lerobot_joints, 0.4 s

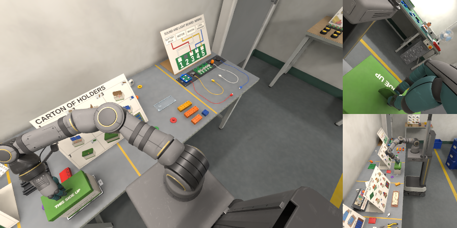R joints -13 74 69 64 -25 93 -112, 305 363 946, -10 3 -99, -99 1 10, 0, tips 13 33 105, 14 45 106, 6 38 54. Torso joints 589. Base. Head -40 55. Camera -5 113 1550, 44 -37 -82, -64 -77 0
{"j1.pos": -12.6, "j2.pos": 74.2, "j3.pos": 68.7, "j4.pos": 63.9, "j5.pos": -25.3, "j6.pos": 92.6, "j7.pos": -112.1, "grip.pos": 0, "thumb_x.pos": 13.3, "thumb_y.pos": 33.2, "thumb_z.pos": 104.6, "index_x.pos": 13.6, "index_y.pos": 45.4, "index_z.pos": 105.8, "middle_x.pos": 5.5, "middle_y.pos": 37.8, "middle_z.pos": 53.9, "t1.pos": 589.0, "forward.pos": 0.0, "left.pos": 0.0, "turn_left.pos": 0.0, "pan.pos": -40.0, "tilt.pos": 54.9}

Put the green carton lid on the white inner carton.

{"j1.pos": -11.3, "j2.pos": 77.3, "j3.pos": 68.5, "j4.pos": 61.2, "j5.pos": -24.1, "j6.pos": 94.4, "j7.pos": -115.2, "grip.pos": 0, "thumb_x.pos": 14.3, "thumb_y.pos": 40.1, "thumb_z.pos": 102.4, "index_x.pos": 14.7, "index_y.pos": 38.4, "index_z.pos": 103.5, "middle_x.pos": 5.5, "middle_y.pos": 37.3, "middle_z.pos": 54.2, "t1.pos": 589.0, "forward.pos": 0.0, "left.pos": 0.0, "turn_left.pos": 0.0, "pan.pos": -40.0, "tilt.pos": 54.9}
